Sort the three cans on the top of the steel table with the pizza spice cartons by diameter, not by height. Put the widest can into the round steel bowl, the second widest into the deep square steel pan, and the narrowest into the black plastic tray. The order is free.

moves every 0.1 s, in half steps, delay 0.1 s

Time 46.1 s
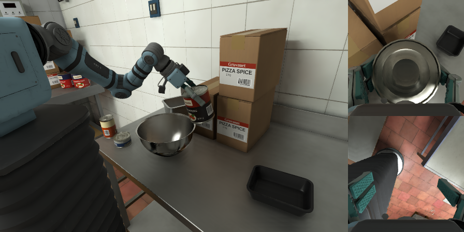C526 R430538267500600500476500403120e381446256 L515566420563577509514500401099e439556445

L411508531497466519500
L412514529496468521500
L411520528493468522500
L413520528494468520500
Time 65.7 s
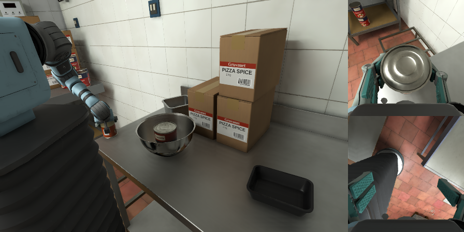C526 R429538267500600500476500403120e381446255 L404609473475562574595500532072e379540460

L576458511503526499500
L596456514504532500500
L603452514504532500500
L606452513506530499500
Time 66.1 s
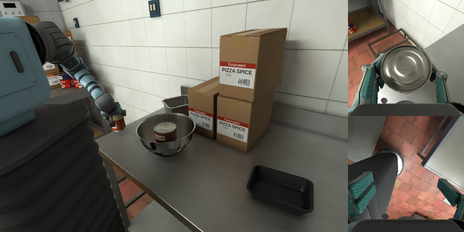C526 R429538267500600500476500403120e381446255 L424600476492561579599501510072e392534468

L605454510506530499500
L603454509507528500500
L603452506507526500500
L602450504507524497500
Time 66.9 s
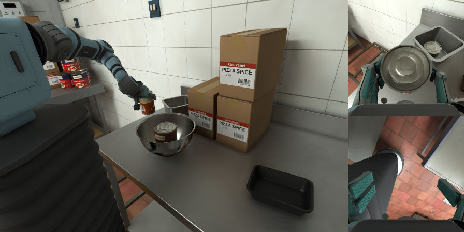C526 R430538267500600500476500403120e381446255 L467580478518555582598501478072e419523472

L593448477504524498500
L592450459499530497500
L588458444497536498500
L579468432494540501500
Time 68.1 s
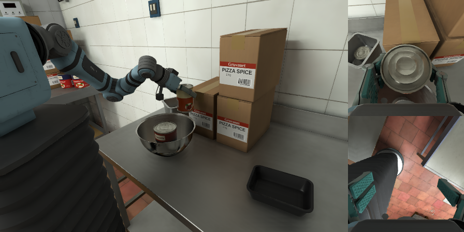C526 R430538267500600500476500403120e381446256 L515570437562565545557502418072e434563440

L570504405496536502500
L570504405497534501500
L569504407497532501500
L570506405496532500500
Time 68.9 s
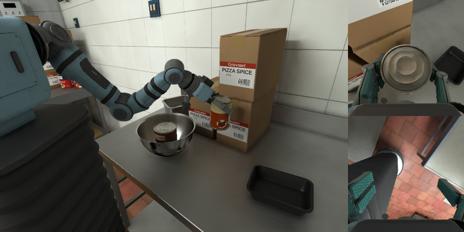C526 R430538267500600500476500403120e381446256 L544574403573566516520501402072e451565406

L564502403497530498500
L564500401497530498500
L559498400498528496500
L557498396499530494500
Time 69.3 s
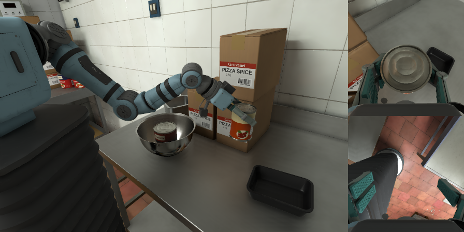C526 R430538267500600500476500403120e381446256 L558575384575566501501501400072e459558395

L551496397499530494500
L546494394499530494500
L537490401498526496500
L525490412498524496500
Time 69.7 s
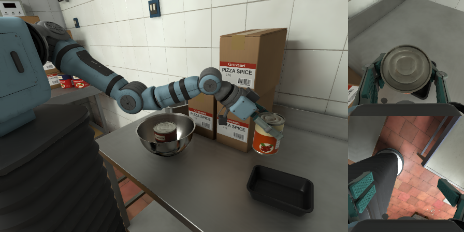C526 R430538267500600500476500403120e381446256 L570575363576563485480501402072e467547387

L515488429498520496500
L505490456498512496500
hold
hold
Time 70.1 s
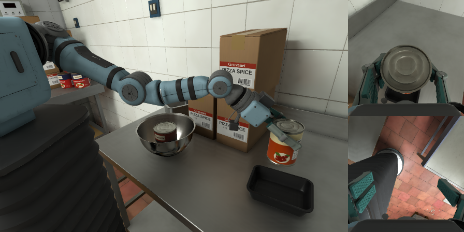C526 R430538267500600500476500403120e381446255 L572574356576562479473500404072e470541384

hold
hold
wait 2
L498496496
hold
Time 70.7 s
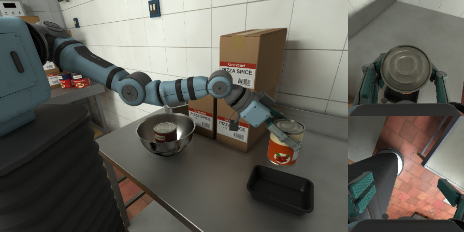C526 R430538267500600500476500403120e381446255 L571574355576562479473500404072e470541383

hold
hold
R497502501 L497498501
R497512501e500512500 L497510501e500512500
R497528501e500528500 L497524501e500528500
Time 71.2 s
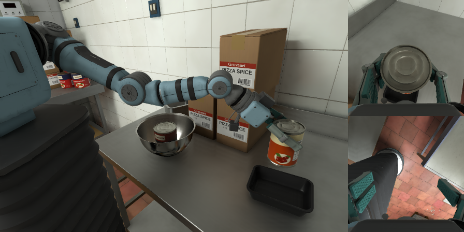C526 R430538267500600500476500403120e382447255 L571574355576562479473500404072e470542383

R497542501e500542500 L497542501e500542500
R498552499e503548495 L500550500e502546501
R498550499e502548497 L500546500e502544501
R497546501e500544500 L498540499e502544501
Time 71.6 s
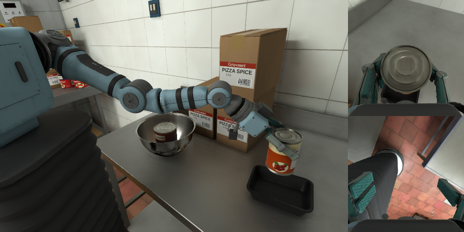C526 R430549267500600500476500403120e383456254 L571585355576561479473500404072e469551383

R497542501e499542502 L497536501e500544500
R497540501e499542502 L497538501e500544500
R497542501e499544502 L497540501e502544501
R497542501e499544502 L497540501e500544500
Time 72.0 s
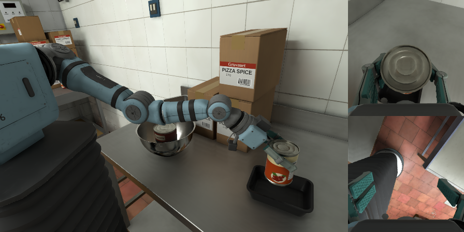C526 R430557267500600500476500403120e383465254 L571593355576562479473500404072e469560383

R497538501e497542501 L498536499e500542500
R498540499e500542500 L498538499e502542501
R498538499e498540503 L497534501e502542501
R497528501e493536507 L499524502e502540501
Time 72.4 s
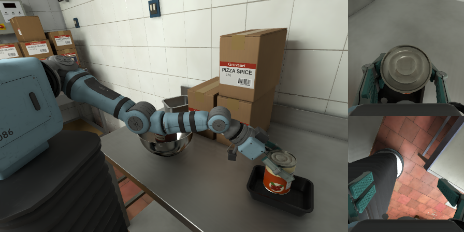C526 R430566267500600500476500403120e382474254 L571603355576562479473500404072e469569383

hold
hold
hold
hold
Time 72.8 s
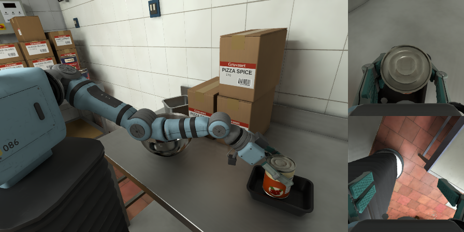C526 R430568267500600500476500403120e381476255 L572604355576562479473500404072e470571383

hold
L499516502
L500532504
L500536504
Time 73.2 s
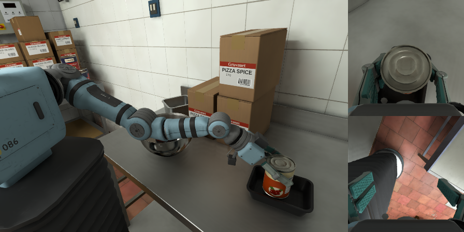C526 R430568267500600500476500403120e381476255 L572606355576562479473500404072e470571384

L498524503
L497512501
L497506501500500500524
hold
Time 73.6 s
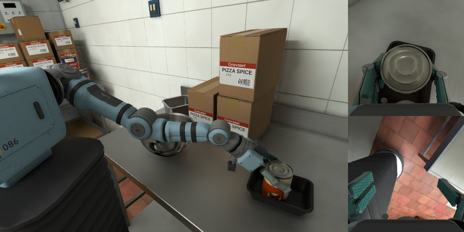C526 R430568267500600500476500403120e381476255 L572611356576561479473500404072e470571384

hold
hold
R502500501
hold
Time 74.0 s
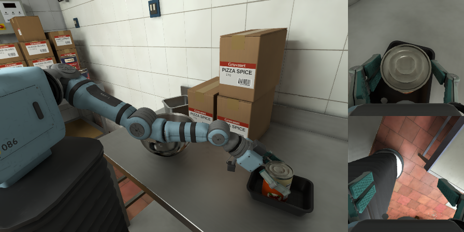C526 R429568267500600500476500403120e381476255 L572611356576561479473500404096e470571384

hold
hold
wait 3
L502500501
hold
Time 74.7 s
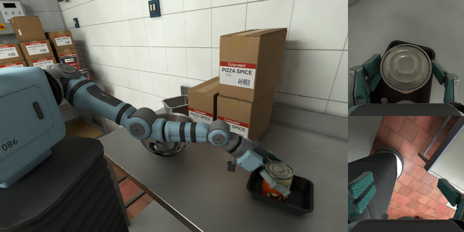C526 R429568267500600500476500403120e381476256 L572611356576561479473500404096e470571384

hold
L499502502
hold
L493492503501500503500
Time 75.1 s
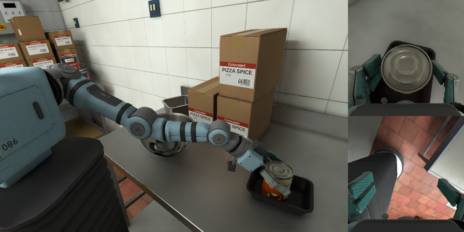C526 R429568267500600500476500403120e381476256 L572611356576561479473500404096e470571384

L481474504502500504500
L466454509503500507500
L451440514502500508500
L442430517501500510524
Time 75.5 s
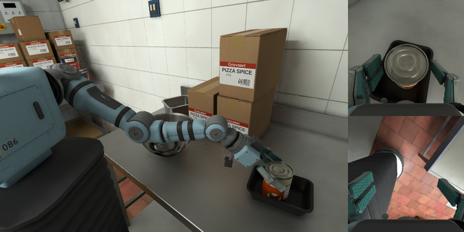C526 R430568267500600500476500403120e381476256 L567605357574564480473500404096e466577385

L436426518502500511500
L436430518504500509500
L439436518504500509500
L444444517504500509500
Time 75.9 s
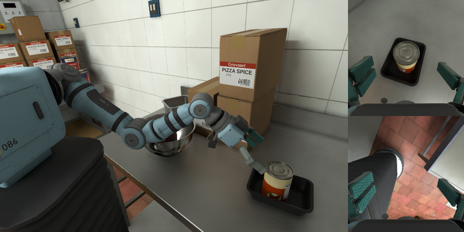C526 R429568267500600500476500403120e382476256 L552588361570569481473500404120e463582385

L454454513502500508500
L470470509501502506500
L485486505
L496496502501500503500
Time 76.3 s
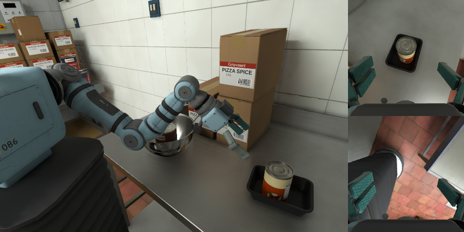C526 R429568267500600500476500403120e381476256 L545582363568571481473500404120e463581385

hold
hold
hold
hold
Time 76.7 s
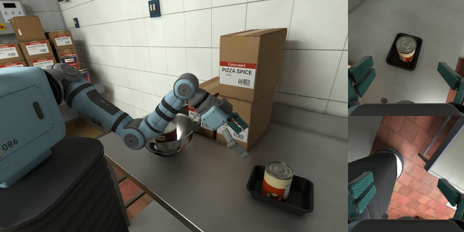C526 R430568267500600500476500403120e381476256 L545582363567572481473500404120e463581385

hold
hold
hold
hold
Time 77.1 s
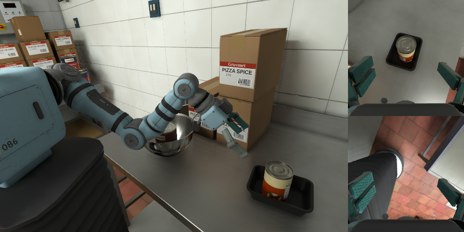C526 R429568267500600500476500403120e381476256 L545582363567572481473500404120e463581385

hold
hold
hold
hold
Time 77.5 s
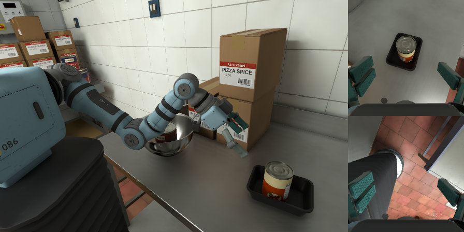C526 R429568267500600500476500403120e381476256 L545582363567572481473500404120e463581385

done
